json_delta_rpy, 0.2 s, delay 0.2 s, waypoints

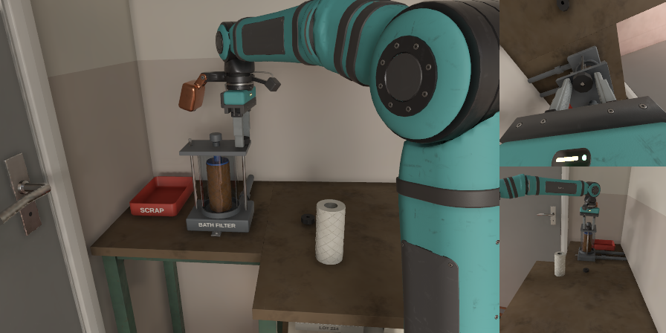R 696 -87 227, 0 0 -100, -70 72 1, 43. Camera -50 324 469, 81 -47 -35, -51 -86 -4

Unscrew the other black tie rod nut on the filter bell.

{"arm": {"position": {"x": -0.3, "y": -0.1, "z": -0.6}, "rotation": {"roll": -0.2, "pitch": -0.2, "yaw": -58.8}}}
